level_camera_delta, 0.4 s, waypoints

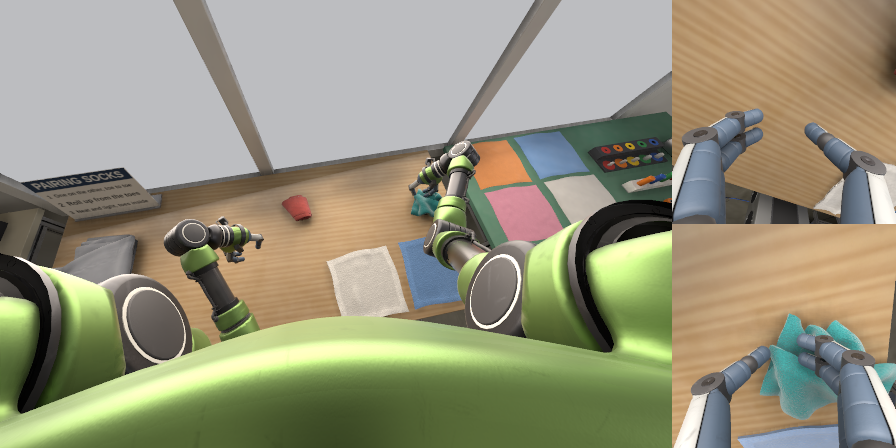R 357 816 509, 0 100 0, 100 0 3, 29, tips 0 -24 145, 12 23 147, -12 23 147. L -292 720 222, 0 100 0, 84 0 54, 45, tips 0 32 145, 12 -31 146, -12 -31 146. Base. Head -5 66. Camera 1653, 0 91 41, 100 0 0

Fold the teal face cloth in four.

R485506493500500500501t500500500i500500500m500500500 L500500500500500500501t500500500i500500500m500500500 B500500500 E500500
